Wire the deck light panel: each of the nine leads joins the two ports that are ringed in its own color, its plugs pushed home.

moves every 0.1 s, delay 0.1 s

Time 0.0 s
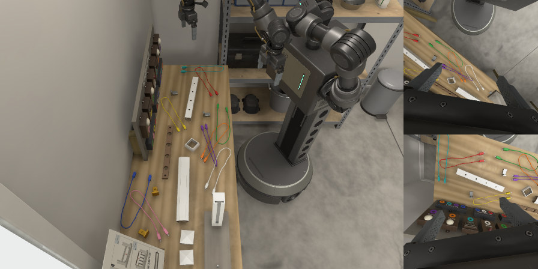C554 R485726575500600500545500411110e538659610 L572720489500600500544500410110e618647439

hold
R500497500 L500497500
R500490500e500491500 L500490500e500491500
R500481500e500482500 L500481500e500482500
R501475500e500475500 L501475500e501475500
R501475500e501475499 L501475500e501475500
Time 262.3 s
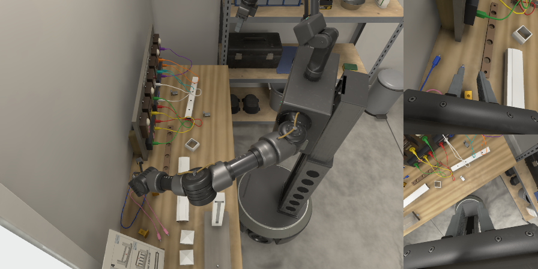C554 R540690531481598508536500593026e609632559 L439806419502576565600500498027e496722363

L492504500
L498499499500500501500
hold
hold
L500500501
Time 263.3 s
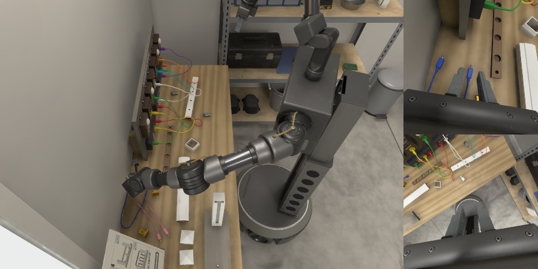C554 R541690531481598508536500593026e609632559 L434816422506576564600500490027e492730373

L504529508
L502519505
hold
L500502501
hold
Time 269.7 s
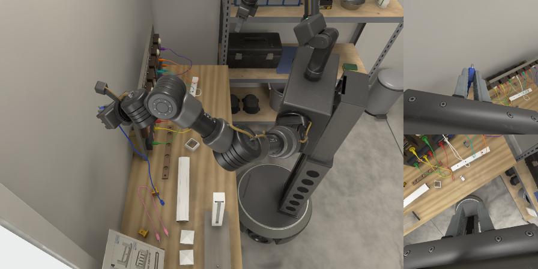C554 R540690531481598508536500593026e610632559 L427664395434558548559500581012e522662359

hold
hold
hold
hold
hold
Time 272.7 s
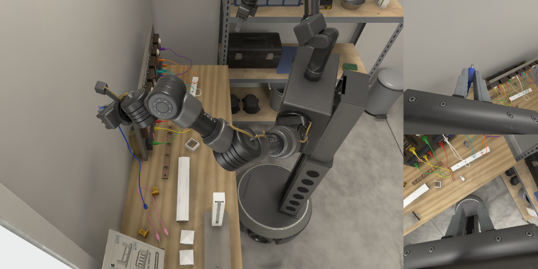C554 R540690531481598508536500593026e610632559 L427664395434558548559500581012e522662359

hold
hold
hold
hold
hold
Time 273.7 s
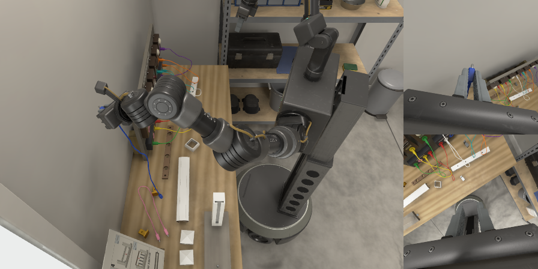C554 R540690531481598508536500593026e610632559 L427664395434558548559500581012e522662359

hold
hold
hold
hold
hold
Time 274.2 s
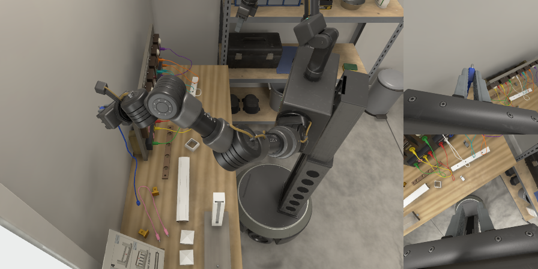C554 R540690531481598508536500593026e610632559 L427664395434558548559500581012e522662359

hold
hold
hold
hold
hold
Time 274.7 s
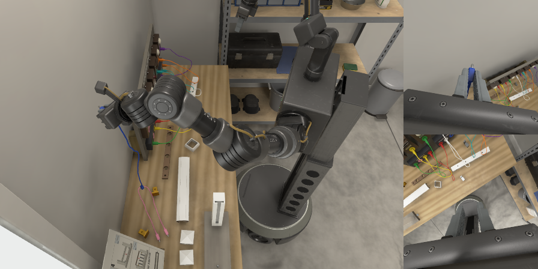C554 R540690531481598508536500593026e610632559 L427664395434558548559500581012e522662359

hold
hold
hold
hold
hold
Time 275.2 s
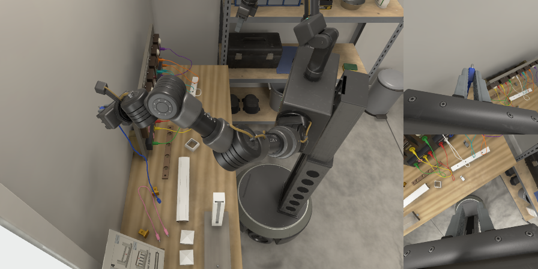C554 R540690531481598508536500593026e610632559 L427664395434558548559500581012e522662359

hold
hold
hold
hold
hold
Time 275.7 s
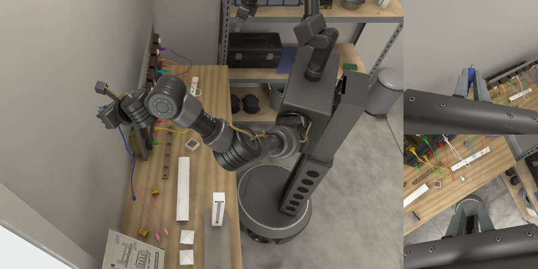C554 R540690531481598508536500593026e610632559 L427664395434558548559500581012e522662359

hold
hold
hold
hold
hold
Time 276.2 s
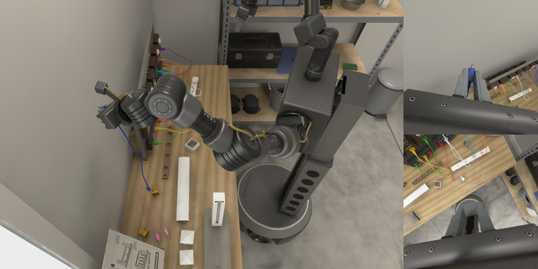C554 R540690531481598508536500593026e610632559 L427664395434558548559500581012e522662359

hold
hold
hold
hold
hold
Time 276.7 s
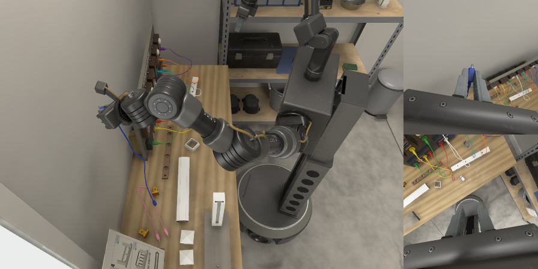C554 R540690531481598508536500593026e610632559 L427664395434558548559500581012e522662359

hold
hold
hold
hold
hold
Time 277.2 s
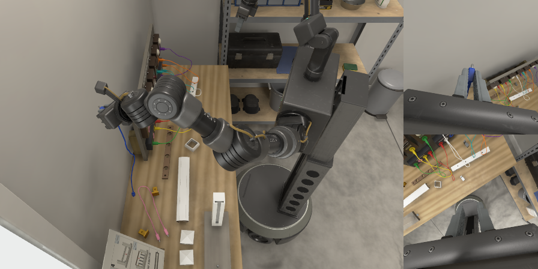C554 R540690531481598508536500593026e610632559 L427664395434558548559500581012e522662359

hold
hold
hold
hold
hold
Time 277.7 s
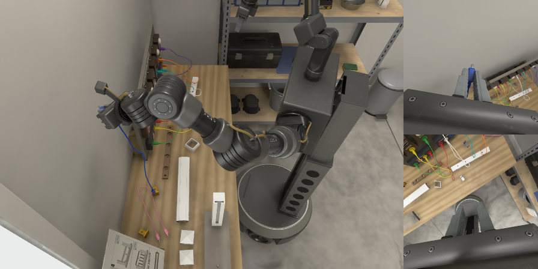C554 R540690531481598508536500593026e610632559 L427664395434558548559500581012e522662359

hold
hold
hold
L513503511500498499500e508504486
L527507523499497498500e513507478
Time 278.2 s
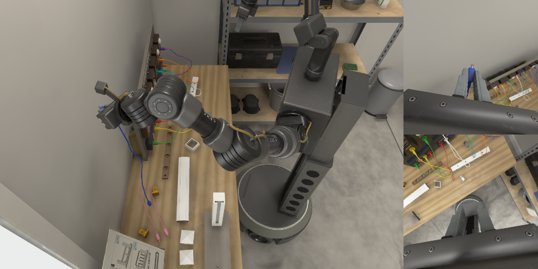C554 R540690531481598508536500593026e610632559 L427664395434558548559500581012e522662359

L539509532499496498500
L543509535499495497500
L544510537498495497500
L543511538498495497500e511492498
L543511538498496496500e513486502
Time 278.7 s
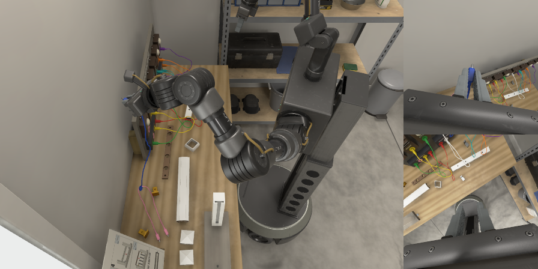C554 R541690531481598508536500593026e609632559 L444668409432561542552500585012e527664350

L544511538498495496500e512483507
L544511537498495496500e509481512
L544511537499495496500e514477515
L543511537499496496500e515475519
L543511537499496496500e513475523
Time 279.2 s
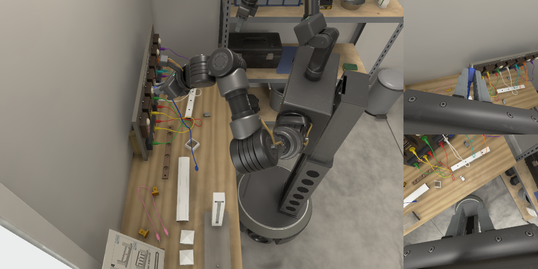C554 R540690531481598508536500593026e609632559 L465674427432565534545500589012e533656353

L544511537498495496500
L543510536498495497500
L540509534499495497500
L534508530499496497500
L520505518
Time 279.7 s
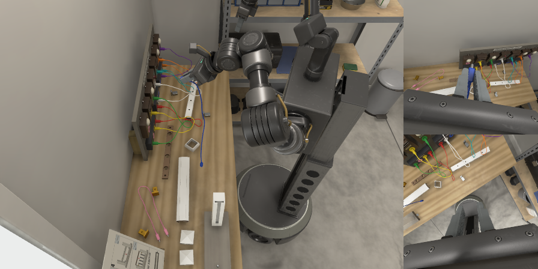C554 R540690531481598508536500593026e609632559 L484679442433569527538500592012e539644366

L508502507
hold
hold
hold
hold
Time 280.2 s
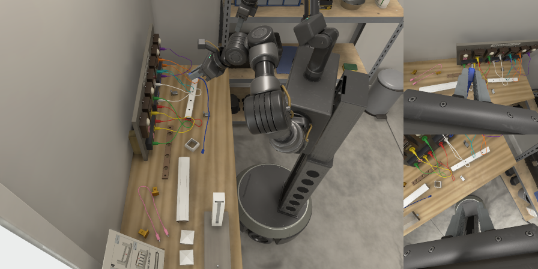C554 R540690531481598508536500593026e609632559 L491680448434571525535500594012e540641371

hold
hold
hold
B500500496
B500500485
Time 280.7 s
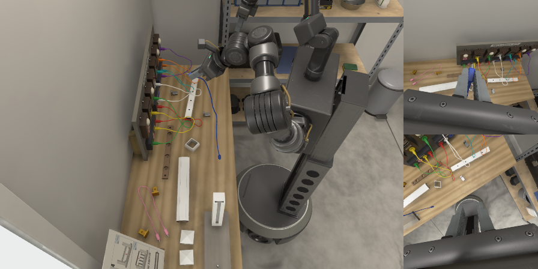C554 R540690531481598508536500593026e609632559 L491680449434571525535500593012e540641371

B500500470
R501500502 L501500502 B500500456
L501500503 B500500445
L501500503 B500500435
R501500501 B500500427
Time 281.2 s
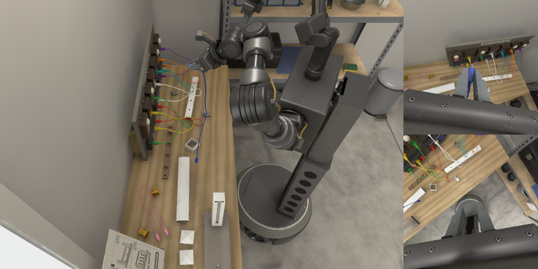C554 R549690540482598510546500589026e621632560 L491680463437571533546500589012e530641381

B500500422
B500500420
B500500422
B500500425
B500500432
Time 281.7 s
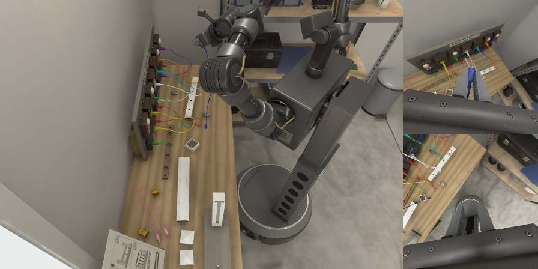C554 R573690556485598514568500573026e648632556 L496680499448571548568500573012e512641408

B500500441
B500500452
B500500464
L499500499 B500500478
R499500499
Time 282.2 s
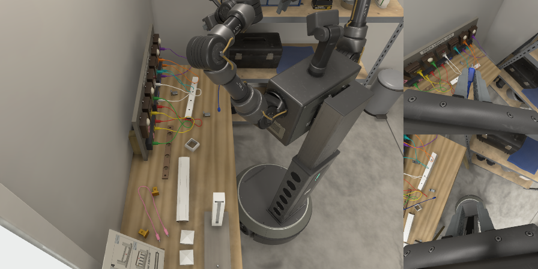C554 R593690564488598517582500558026e666632548 L506680522459571558581500558012e504641431

R498500499 L498500498
hold
hold
hold
hold
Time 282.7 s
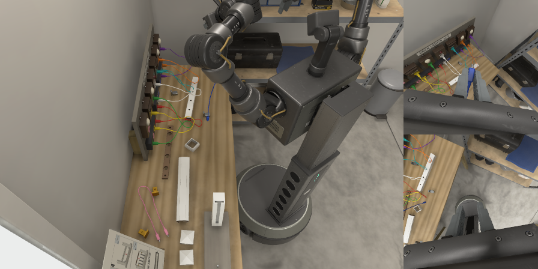C554 R594690564488598517582500557026e667632548 L507680523460571558582500557012e503641432

hold
hold
hold
hold
hold
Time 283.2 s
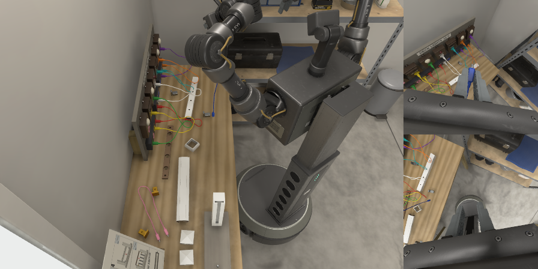C554 R594691564488598517582500557026e667632548 L507680523460571558582500557012e503641432

hold
L500500517e509493510
L500501535500499500500e515489525
L500501550e516489540
L501501556e513495547
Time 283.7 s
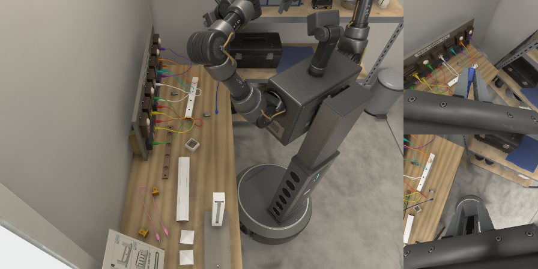C554 R594690563488598517582500557026e667632548 L507680529459571558582500557012e506639436

L500501558500499500500e513498551
L499501557e515500551
L499501556501499500500
L500501556
L501501557501499501500
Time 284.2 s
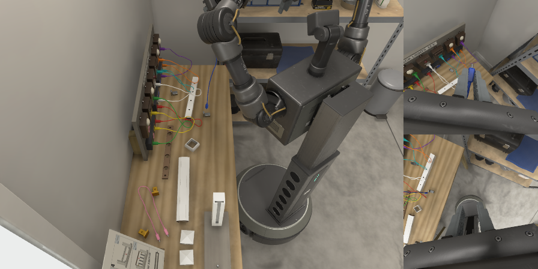C554 R594690564488598517582500557026e667632548 L507681556459571557581500559012e514638460

L501501558
L500502558501499500500
L500504556501499500500
L499512550
L500523542501499501500
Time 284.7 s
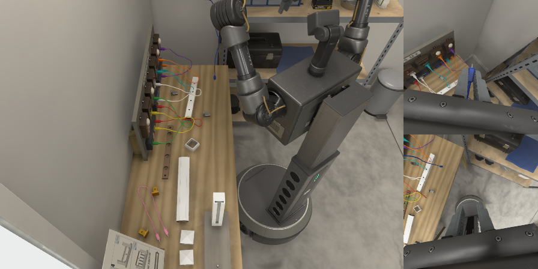C554 R594691564488598517582500557026e667632548 L507682584458571556580500560012e525644485

L500535527
L501544511500499500500e490513512
L504548495500498499500e484508502
L509548484500496499500
L517546475500493500500
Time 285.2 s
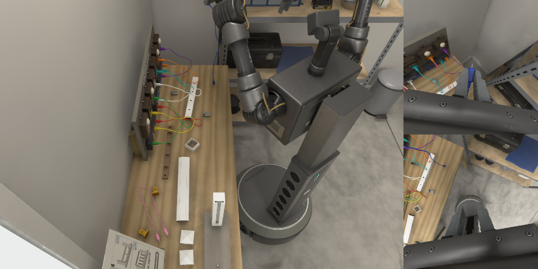C554 R594691564488598517582500557026e667632548 L508699596456571556579500562012e525651497

L522545469499491500500
L525543468499490500500e505502505
L522544467499489499500e514498505
L513546467499488499500e514500508
L499546468499488499500e504507510
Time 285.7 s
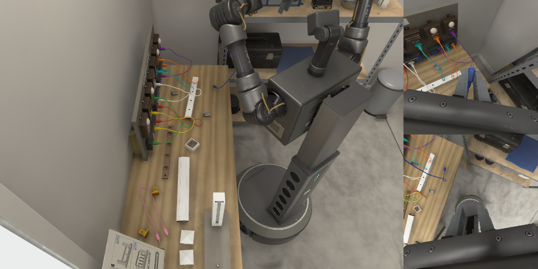C554 R594691564488598517582500557026e667632548 L518722582449571549569500572012e525653498

L481545473499488499500e489515511
L465541480499489499500e480519509
L454537485499489499500
L452534487499489499500
L452533486499489499500
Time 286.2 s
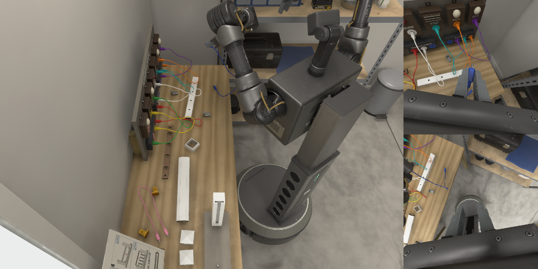C554 R594690564488598517582500557026e667632548 L510741570442572539556500583012e520659502

L452533486500490500500
L452533486500490500500
L452534487500490500500
L452534487500490499500
L455535487500490499500
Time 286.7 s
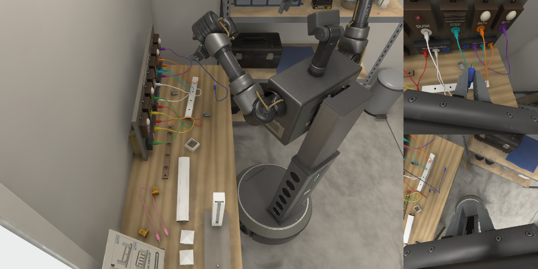C554 R594690564488598517582500557026e667632548 L484759564437573526538500592012e506672503

L460536487500490500500
L465538488500491500500
L472540489500491500500
L477541490500491500500e484540504
L483542491500492500500
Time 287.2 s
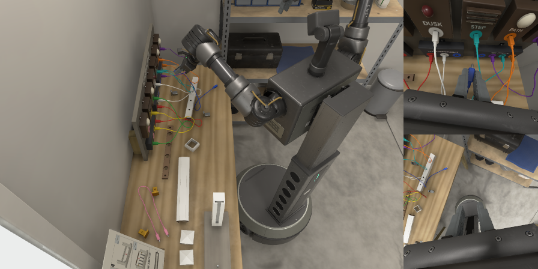C554 R594690564488598517582500557026e667632548 L465777558434574516523500597012e496687504

L486543491500492499500
L487542491500493499500
L488542491500493500500e495539505
L488541492500493500500e495539502
L488540492500493500500e494543500
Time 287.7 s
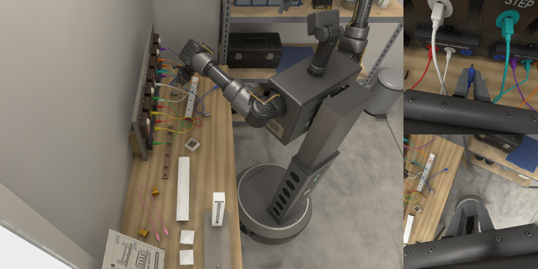C554 R594691564488598517582500557026e667632548 L457797554433574507510500600012e491705506

L484532494500494500500
L483522496
L487510498e494513495
Le495506496
hold
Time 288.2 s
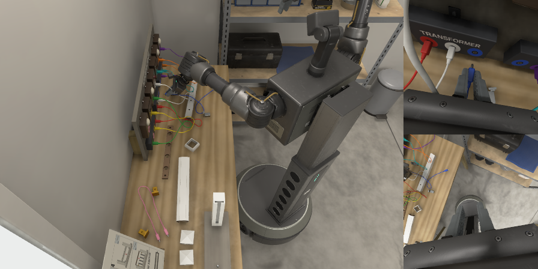C554 R594691564488598517582500557026e667632548 L450811551433574501502500600012e489720506

hold
hold
L493500502e496504497
L486500502e494507494
L482500501500499499500e494506494
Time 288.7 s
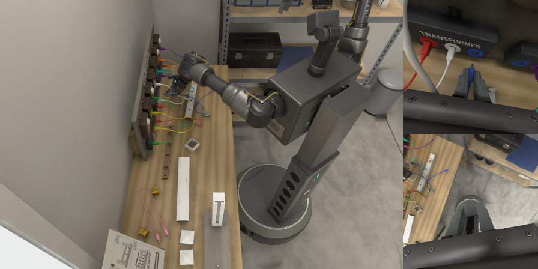C554 R594691564488598517582500557026e667632548 L450811551433574501502500600012e489721505

L485500500e495503495
L488499500e496502496
L491499500e497505496
L494499500
hold
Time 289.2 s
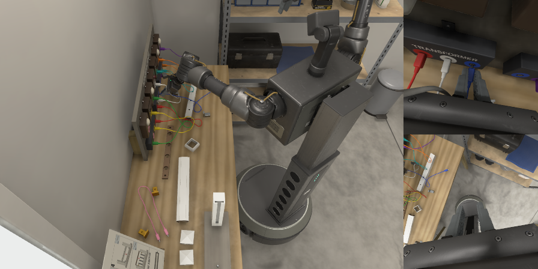C554 R594691564488598517582500557026e667632548 L443811552434575501501500600012e487723503

L495500500
hold
hold
L491500500
L486500500
L482500501
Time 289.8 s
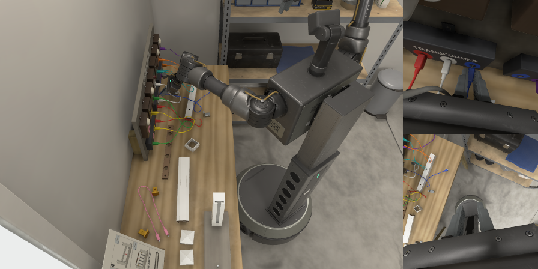C554 R595690564488598517582500557026e667632548 L442811552435576500501501600012e486724502

L480500501
L481500501
L484500501
L489500501e496505495
L494500501
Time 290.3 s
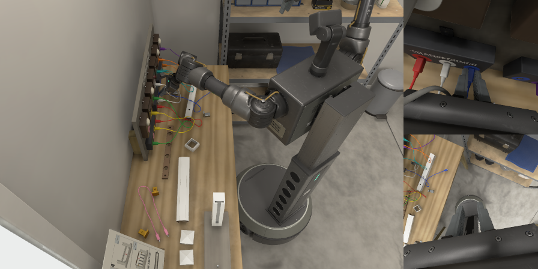C554 R596690563488598517582500557026e667632548 L441811552436577500502501600012e486724502

L498500501
L500500500
L500500500
hold
L500500500500500501500
hold
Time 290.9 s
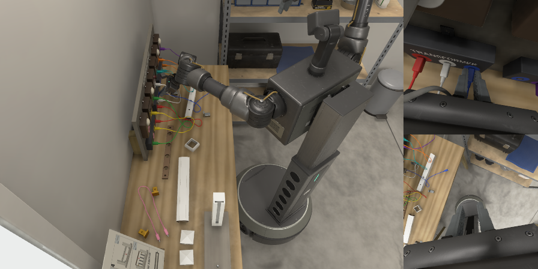C554 R594690564488598517582500557026e667632548 L441811552434575501501500600012e485725501

hold
L500500500500500500514
hold
hold
hold
L500500500
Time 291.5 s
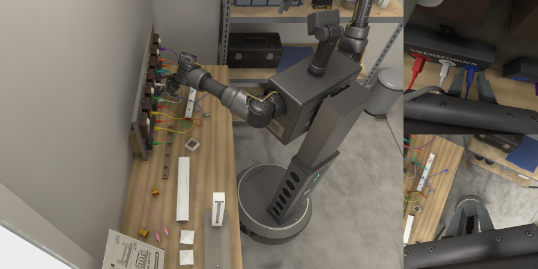C554 R594691564488598517582500557026e667632548 L441811552434575501501500600026e485725501

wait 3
L508490500
L515479501500503500500
L519464504500511500500
L518455506500520500500
L516447508500527500500
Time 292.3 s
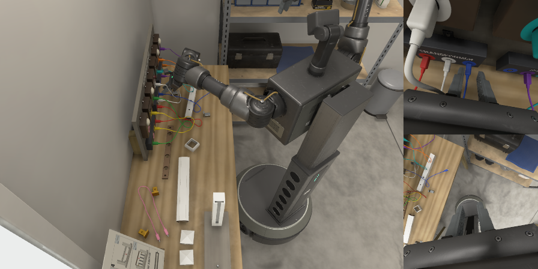C554 R594691564488598517582500557026e667632548 L446805553434575505507500600026e483720499

L516447509500530499500
L520451511500531499500
L526459513500531499500e487468465
L535469516500531500500
L542477519500532500500
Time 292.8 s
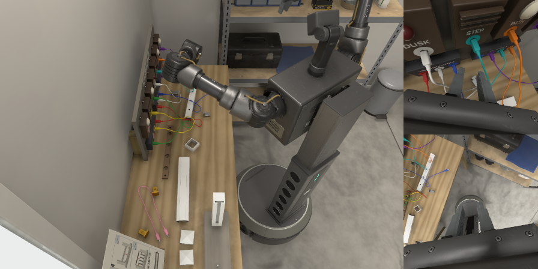C554 R594691564488598517582500557026e667632548 L457779558446575538557500582026e474701482

L549488521500532499500
L553495522500532499500
L557499522500531499500e500501500
L559500523500531499500e502501505
L560500523500531499500
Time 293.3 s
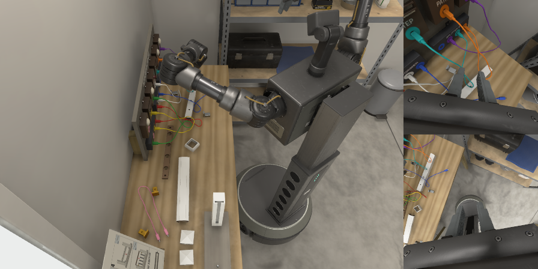C554 R594690564488598517582500557026e667632548 L479775566469575558588500547026e472698477

L560501522499532500500
L557503520500532500500
L553507518500532499500
L545516515500531499500
L536524512500531499500e503520513
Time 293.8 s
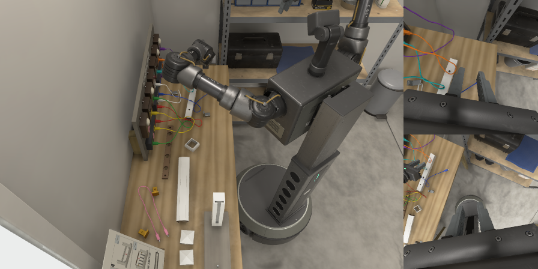C554 R594691564488598517582500557026e667632548 L510776577506576565600500490026e474701482

L526536508500531500500e502523511
L517545504500532500500
L509552501499531500500
L505553500499529499500
L503548499500526499500
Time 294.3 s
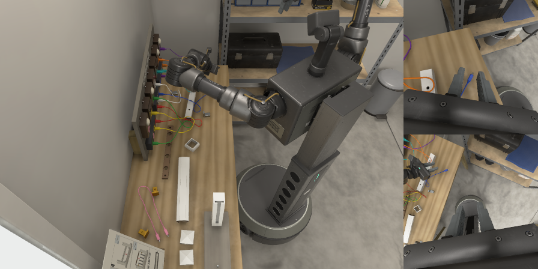C554 R594690564488598517582500557026e667632548 L520796580537577552582500442026e476713488

L503539499500521500500
L501523499500513501500
hold
hold
L500500499
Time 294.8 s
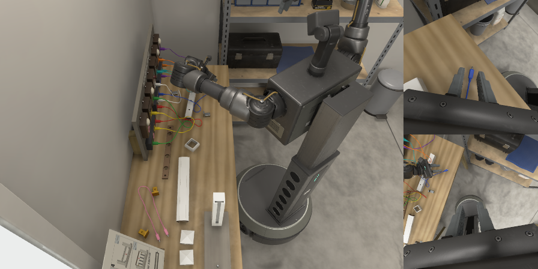C554 R594691564488598517582500557026e667632548 L520809580549577541565500424026e480723495

hold
hold
hold
L500500500
hold
hold
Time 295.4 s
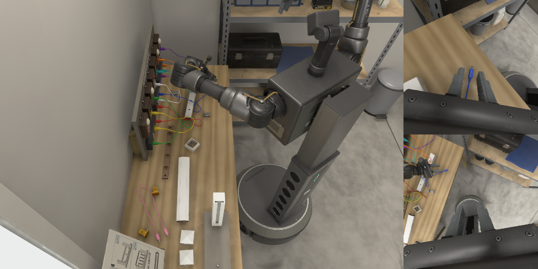C554 R594691564488598517582500557026e667632548 L520809579549577542565500424026e480723495

L504514501500501500500
L508528502
L511538502500502499500
L510536503
L508532502
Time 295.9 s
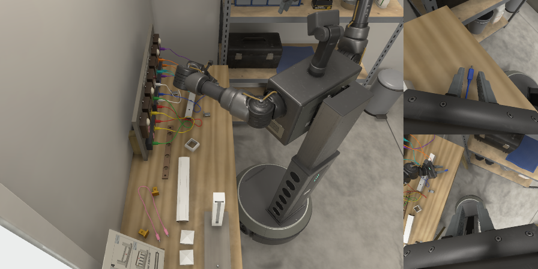C554 R594691564488598517582500557026e667632548 L523819580550577541563500423026e482729497

L506524502
L502514501
hold
hold
hold
L500500500500500501474
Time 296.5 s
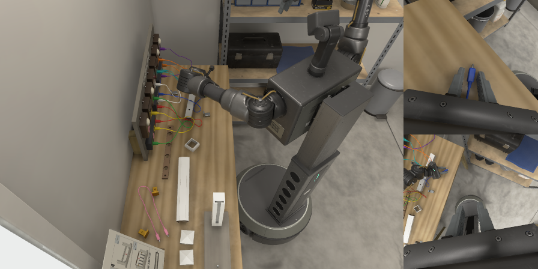C554 R594690564488598517582500557026e667632548 L525828581550576541563500423026e486737500

hold
hold
hold
hold
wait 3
L500486500
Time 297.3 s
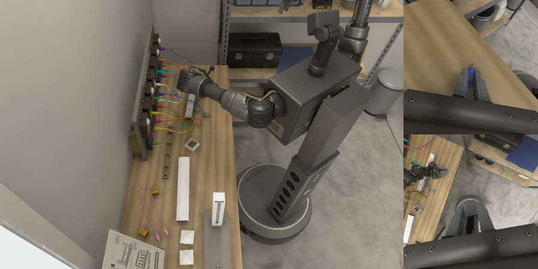C554 R594691564488598517582500557026e667632548 L525828581549577541563500423012e486737500

L500472500500498500500
L497460501500492500500
L495461499500486499500
L493464500500482499500e486475485
L492469500500480500500e488479485
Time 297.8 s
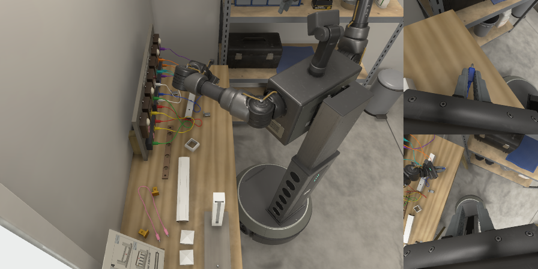C554 R594691564488598517582500557026e667632548 L524814581544577547573500431012e481728496

L491472500500479500500e490482487
L490473499500479500500
L487474497500480500500
L486474496500480500500
L484475494500479500500
